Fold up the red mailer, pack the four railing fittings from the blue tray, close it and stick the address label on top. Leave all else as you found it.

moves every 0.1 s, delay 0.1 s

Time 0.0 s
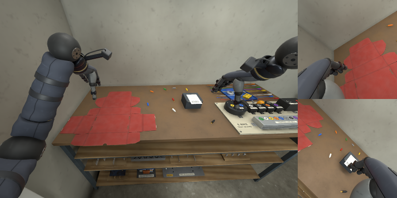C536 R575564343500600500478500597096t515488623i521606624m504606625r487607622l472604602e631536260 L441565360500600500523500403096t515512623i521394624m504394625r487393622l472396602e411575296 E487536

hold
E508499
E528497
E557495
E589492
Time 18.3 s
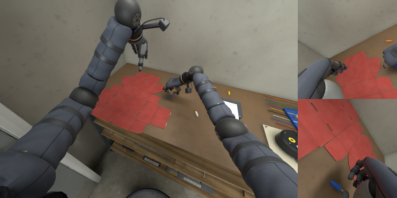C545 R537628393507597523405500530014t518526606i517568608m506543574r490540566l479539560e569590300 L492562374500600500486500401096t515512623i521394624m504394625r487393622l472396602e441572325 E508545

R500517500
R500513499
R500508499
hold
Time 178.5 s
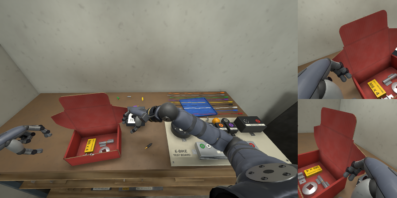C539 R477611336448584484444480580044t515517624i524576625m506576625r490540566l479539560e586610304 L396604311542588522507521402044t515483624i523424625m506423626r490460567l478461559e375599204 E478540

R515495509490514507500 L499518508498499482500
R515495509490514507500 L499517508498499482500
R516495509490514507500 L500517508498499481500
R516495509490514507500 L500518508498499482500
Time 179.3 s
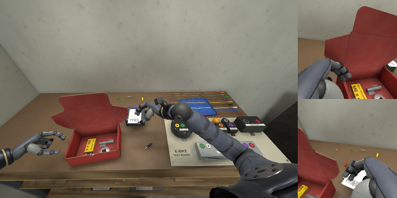C539 R487607347426566487482498598044t515517624i524576625m506576625r490540566l479539560e591613296 L401621317577561519516509402044t515483624i523424625m506423626r490460567l478461559e386613209 E478540

R483504546 L507523502
R477506548 L502519501
R470507540 L500514500
R462510525
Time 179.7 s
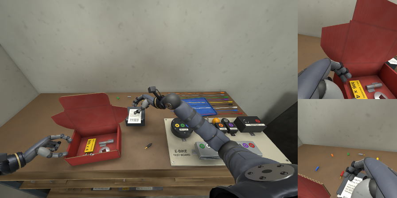C539 R478609366425565487483500599044t515517624i524576625m506576625r490540566l479539560e577614306 L403627318577561520517511402044t516482624i523424625m509424624r490460567l478461559e389616209 E478540

R465509513 Lm498499501
R481506506 Lt498501500
R495502502
Lt497501501m496499502
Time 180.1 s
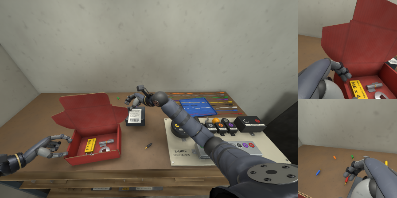C539 R469611370426566488483499599044t515517624i524576625m506576625r490540566l479539560e569615309 L403627318577561521517512402043t517482624i523424625m509424624r490460567l478461559e389616209 E478540

Lt496502501
Lm496499502
R498501502 L501511500t496502500m496499502
R497502503 Lm495499502
Lt495502500
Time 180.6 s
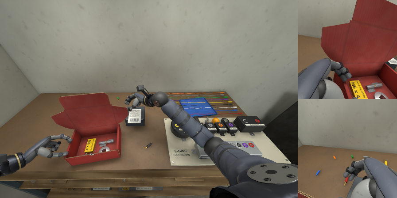C539 R469611370425566488483499599044t515517624i524576625m506576625r490540566l479539560e568615309 L403627318577561521517512402043t516482625i523424625m508424625r490460567l478461559e389616209 E478540

Lm495498502
Lm494498502
Lt496502499
hold
R500502494499500500500e505500498
R501503482498501499500e509503493
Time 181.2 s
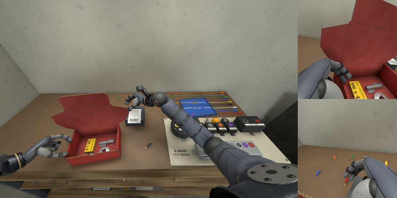C539 R468611370425565488483499599044t515517624i524576625m506576625r490540566l479539560e569615309 L403627318577560521517513402044t514483624i523424625m506425625r490460567l478461559e389616209 E478540

R502504475 Lm496497502
R501502473499500500500 Lt498501500m496496502
R497501473
R493499474
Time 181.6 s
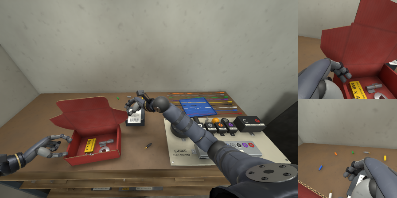C539 R470612358425565487484501599042t515519624i524576625m506576625r490540566l479539560e572618304 L403627318577560521517513402044t514483624i523424625m506425625r490460567l478461559e389616209 E478540

R486497477
R479495482t501496501
R474493491t502496501 Lm496495502
R472493499t503496501 Lm496495503
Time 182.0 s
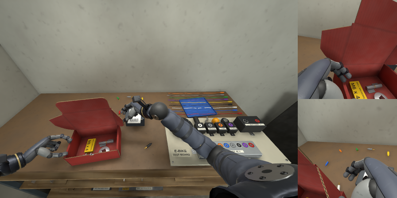C539 R464610349425565487484501599042t513519624i524576625m506576625r490540566l479539560e566620303 L403627318577561521517513402044t514483624i523424625m506424625r490460567l478461559e389616209 E478540

R479496502t503497500 Lt499501501
R489499502t504498500
hold
Rt504500500
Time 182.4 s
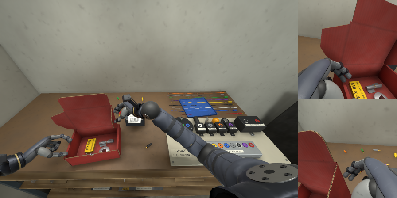C539 R457608349426566487484501599046t514515624i524576625m506576625r490540566l479539560e560620305 L403627318577561521517513402044t514482625i523424625m506424625r490460567l478461559e389616209 E478540

Rt504500500 Lt499502500m496495503
R497501501501500500500t504501500
R496500499503500500500t503501500i500498500m500499500 Lm496494503
R492500498t500505500i500495500m500495500 Lt500502499
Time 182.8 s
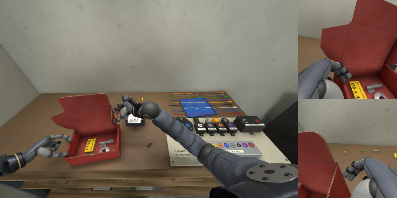C539 R457608349425566488484499599045t515516624i524576625m506576625r490540566l479539560e560621304 L403627318577561521517513402044t514483625i523424625m506424625r490460567l478461559e389616209 E478540

R488501498t500505500
R485502499i500501500m500495500 Lm497494502
R485502501t501505500i500501500m500499500
R487502501t501505500m500501500
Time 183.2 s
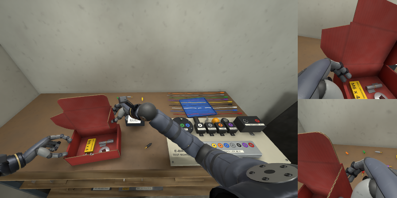C539 R453608348425566489484498599039t514519624i524574626m506572625r490540566l479539560e556621305 L403627318577561521517513402045t515484624i523424625m506424625r490460567l478461559e389616209 E478540

R490502501t501505500m500501500 Lt499500500m496494503
R491503502t501505500
R492503504t502507499i500496499m500496499 Lm496494503
R493502505r500500498l500500499 Lt499500501
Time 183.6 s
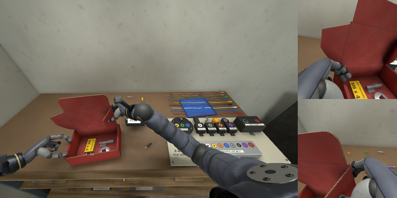C539 R450608347425566489483498599034t514524624i524575626m506573625r490540566l479539560e553621305 L403627318577561521517513402045t515483624i523424625m507424625r490460567l478461559e389616209 E478540

R494502506t501505499i500495499m500495499l500500498
R495502506t501505499r500500497
R496502505t501506499i500497500l501500498 Lt499500500
R497502505t501508498i500497500m500497499r500500498l501501498
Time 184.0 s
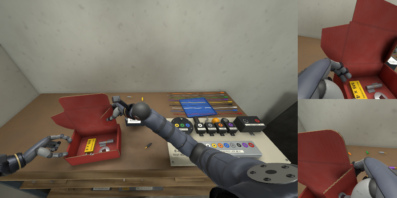C539 R448608349425566489484498599027t515527624i524570624m506569624r490540563l479539558e552621306 L403627318577561521517513402045t515483625i523424625m507424625r490460567l478461559e389616209 E478540

R497502506t500508498i499496500m500496499r500501498l500501498 Lt499500500m495494502
R498502506t500509498i499495499m500495499r500501498l500501498
R498502506t500509498i499495499m500495499r500501498
Rt501509498i500495499m500495499l500500498
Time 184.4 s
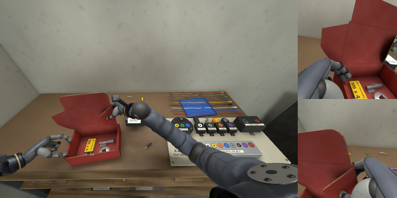C539 R448608350425566489484498599020t515532623i523567624m506566624r490541561l479540555e552620306 L403627318577561521517513402045t515483625i523424625m506423625r490460567l478461559e389616209 E478540

R498502504t501510497i500495499m500495499r499500498
Rt500510497i500494499m500494499
Rt500510497i499494499m500494499r500501499 Lt499500499
Rt500510497i499493498m500494498r500501499l500501499 Lm495494503
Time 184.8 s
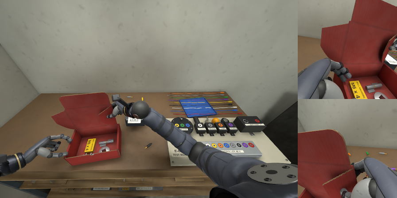C539 R448608351425566489484498599011t515537622i523563624m506563624r490541559l478540554e552620306 L403627318577561521517513402045t515483625i523424625m506423625r490460567l478461559e389616209 E478540

Rt501510497i499493498m499493498
Rt501511497m499493498r500500499
Rt500511496i499493498m500493498r500500499l501500499
Rt500511496i499493499m500493498
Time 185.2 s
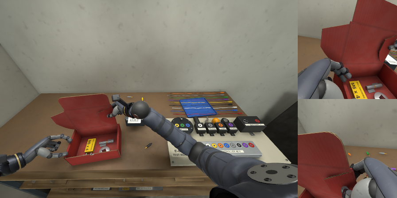C539 R448608351425566489484498599003t515541621i523559623m506559623r490542558l478541553e552620306 L403627318577560521517513402044t515483624i523424625m506424625r490460567l478461559e389616209 E478540

R499504502t501513495i499492498m500492497r500501498 L494503502
R498506502t501514495m499492497l500501499 L486490503495501500500t499500501
R497508502t501517493i499491497m499491496 L473479509495500500500t500500501
R497510500 L463471515496500499500m501501499
